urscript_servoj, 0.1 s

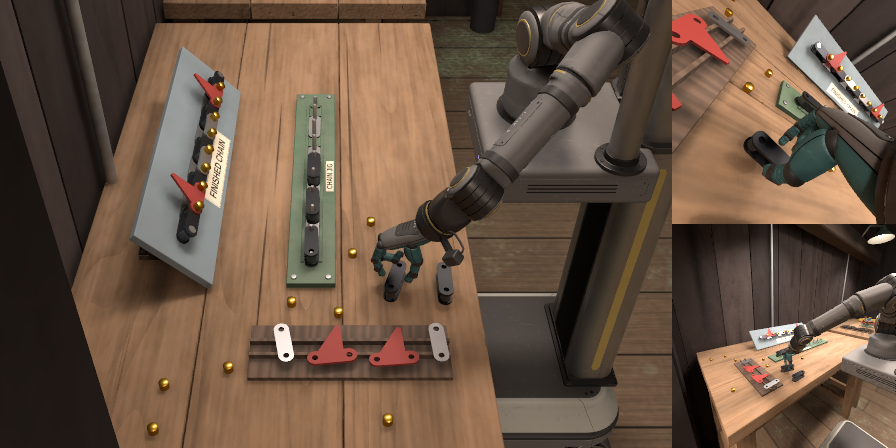R joints -102 55 -49 92 2 42 86, 347 386 28, 0 0 -100, 95 -32 0, 19, tips 13 18 104, 13 61 105, 5 37 62. Torso joints 580. Base. Camera 448 1321 984, 0 -74 -67, -100 0 0
servoj([-1.7731, 0.9601, -0.8523, 1.6137, 0.0280, 0.7391, 1.5091])
rq_move(195)
set_thumb([0.013, 0.018, 0.104])
set_index([0.013, 0.061, 0.105])
set_middle([0.005, 0.037, 0.062])
set_torso([0.580])
set_base([0.000, 0.000, 0.0000])

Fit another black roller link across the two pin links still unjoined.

servoj([-1.7713, 0.9628, -0.8513, 1.6119, 0.0283, 0.7381, 1.5090])
rq_move(191)
set_thumb([0.013, 0.017, 0.104])
set_index([0.013, 0.062, 0.105])
